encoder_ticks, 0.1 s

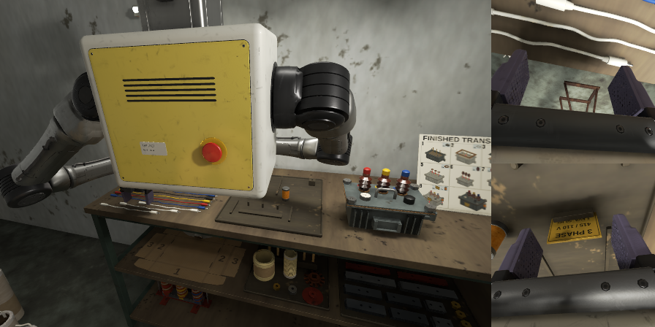R joints 56 16 -83 86 58 -85 72, 484 -17 82, 0 0 -100, 5 100 0, 82. L joints -18 53 -3 114 49 -85 21, 311 441 60, 0 0 -100, 0 -100 0, 94. Torso joints 465. Base. Camera -451 -207 573, 90 22 -38, 22 -97 -4
2683,2234,1104,3032,2706,1080,2869,82,1846,2654,2015,3347,2601,1076,2286,94,465,0,0,2048

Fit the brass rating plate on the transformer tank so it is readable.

2671,2231,1102,3010,2696,1099,2859,82,1846,2655,2016,3347,2601,1076,2285,94,465,0,0,2048
